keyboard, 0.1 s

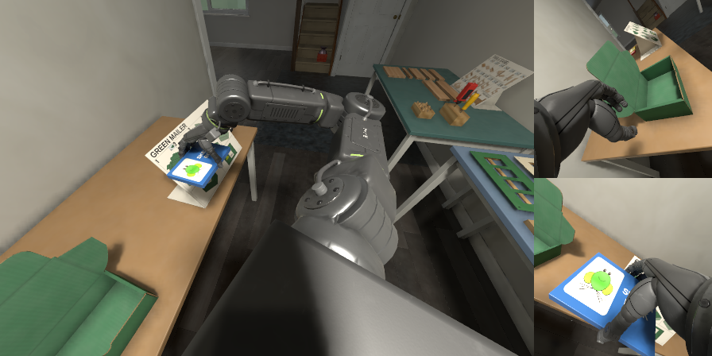R -181 334 357, -9 99 -12, -95 -5 30, 81, tips 14 -20 98, 18 94 101, 4 93 103, -10 93 101, -24 87 86. L -517 457 -211, -3 97 26, 12 26 -96, 36, tips 13 -15 104, 18 -63 105, 4 -63 105, -11 -64 102, -23 -66 92. Base. Head -57 49. Camera 661, 0 75 66, 100 0 0

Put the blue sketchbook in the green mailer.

L> x1 B 1 12 -1.0
